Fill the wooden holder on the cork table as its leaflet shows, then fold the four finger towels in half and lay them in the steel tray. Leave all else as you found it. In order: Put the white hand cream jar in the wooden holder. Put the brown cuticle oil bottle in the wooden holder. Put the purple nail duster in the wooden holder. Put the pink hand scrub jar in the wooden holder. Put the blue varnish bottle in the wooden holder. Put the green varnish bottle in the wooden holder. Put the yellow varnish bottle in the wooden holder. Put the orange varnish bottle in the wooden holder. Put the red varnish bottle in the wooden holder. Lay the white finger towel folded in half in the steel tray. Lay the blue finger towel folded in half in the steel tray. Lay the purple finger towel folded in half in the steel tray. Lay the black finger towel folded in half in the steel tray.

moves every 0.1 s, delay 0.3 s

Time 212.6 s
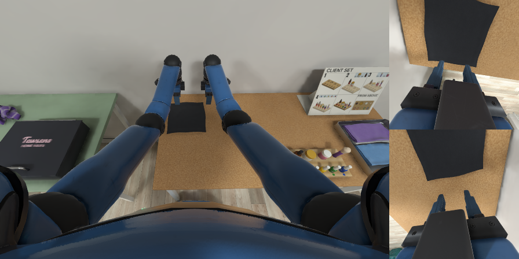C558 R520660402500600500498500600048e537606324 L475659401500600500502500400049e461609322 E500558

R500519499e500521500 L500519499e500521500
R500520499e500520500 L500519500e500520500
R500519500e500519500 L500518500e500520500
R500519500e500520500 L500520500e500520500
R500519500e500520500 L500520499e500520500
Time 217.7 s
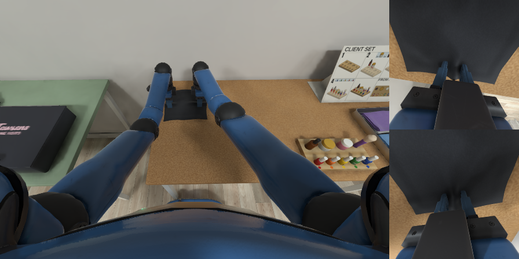C558 R507667402500600500494500600032e530599327 L463667400500600501506501400033e455614321 E500558

hold
hold
hold
R500503501499500500490 L500507500500500500490
hold
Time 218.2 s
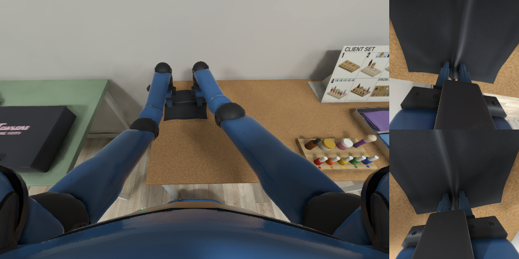C558 R507667402500600501494499600025e530599327 L463667400500600500506500400025e455613321 E500558

hold
R500504500
R500504500500501500493 L500507499499500500492
hold
hold
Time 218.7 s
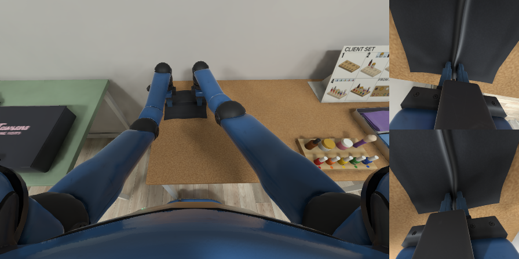C558 R507667403500600500494500600016e530598327 L463667400500600501506501400017e455614321 E500558

hold
L499506499499500500495
L499506499499500500495
L500507500
R501504500
hold
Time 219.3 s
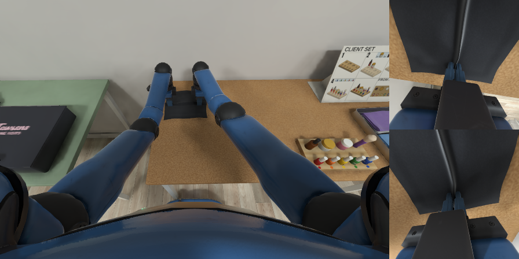C558 R507667402500600500495500600009e530599327 L463667400500600501505501400005e455614321 E500558

L499506499499500500490
hold
L499507499
hold
hold
hold
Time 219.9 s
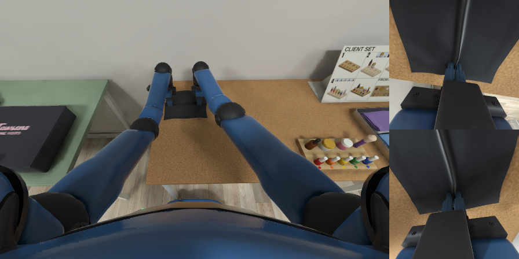C558 R507667402500600500494500600009e530599327 L463667400500600500505500400005e455613321 E500558

hold
hold
hold
hold
hold
L500508499
hold
L499507499
hold
hold
hold
hold
hold
hold
hold
hold
hold
hold
L500506499
hold
L499507499
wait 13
R500505500
hold
R501504500
hold
hold
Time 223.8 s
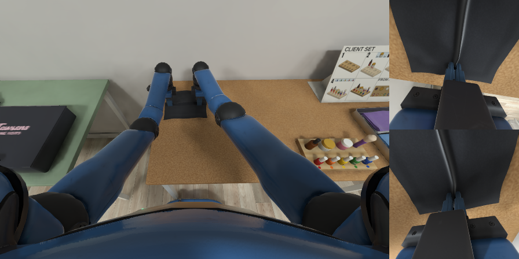C558 R507667403500600500495500600009e530598327 L463667400500600500505500400005e455613321 E500558

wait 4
R500502500 L499505499
R500501500 L500504499
R500499501 L500501499
R501496500 L500498499
R501493500500499500495 L500496499500499500500
R500492500 L500493499
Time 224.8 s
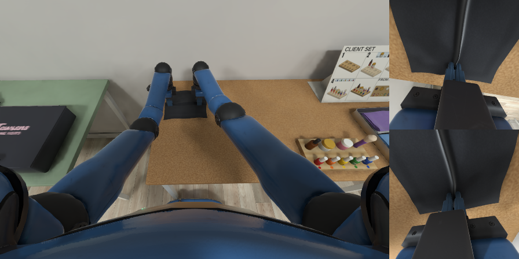C558 R507667402500600500495500600009e530599326 L463667400500600500505500400005e455613321 E500558

R500493500 L499492499
R500494500 L499493499
R500495500 L500495500
hold
L500499500
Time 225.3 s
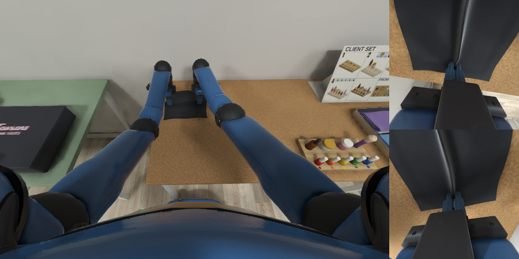C558 R507663402500600500494500600008e531599326 L463664399500600500506500400004e455614320 E500558

R500499500500500499500
R500499500
hold
hold
hold
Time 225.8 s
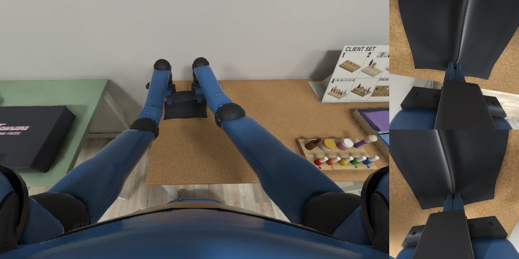C558 R507662402500600500494500600005e530599326 L463663399500600500506500400004e455613320 E500558

R501498500 L500498499
R501494499e501494500 L500494499e499494500
R500488499e500487500 L500488500e499486501
R500481500e500481500 L500481500e499481501
R500476499e500480500 L500476499e499480501
R500472499e500479500 L500472499e499478501
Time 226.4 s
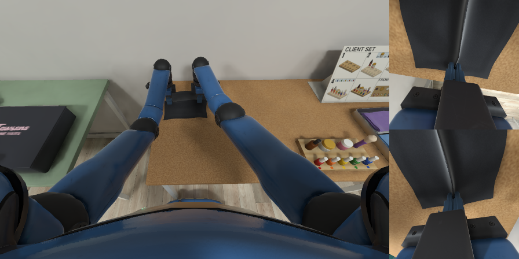C558 R507662402501600500494500600005e530599326 L463663399500600500506500400004e455614320 E500558

R500476499e500479500 L500475499e499478501
R500478500e500478501 L500477500e499478501
R500478500e500479501 L500479500e499479501
R500478500e501480500 L500479500e499479501
R501480499e501480500 L500480500e499479500
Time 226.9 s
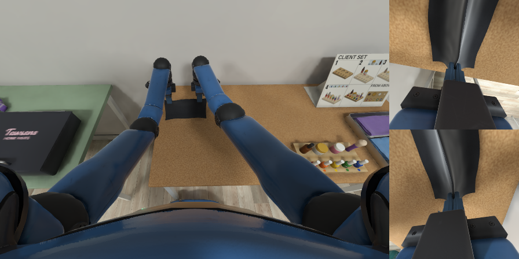C558 R507661402501600500494500600005e530599326 L463661399500600500506500400004e455613321 E500558

R501479499e501478500 L500478500e499478500
R500478500e500477501 L500478499e499478500
R500478500e500478501 L500479499e499479500
R500479499e500479500 L500479500e499479500
R500479500e500479500 L500479500e499478501
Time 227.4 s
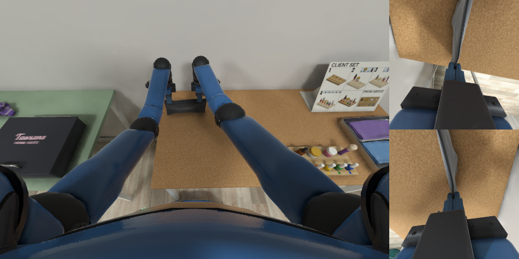C558 R507661402501600500494500600005e530599326 L463661399500600500506500400004e455613321 E500558

R500481500e500478501 L500481500e499479500
R500486500e500479501 L500486499e499481500
R500493499e500489501 L499493499
hold
L500500500
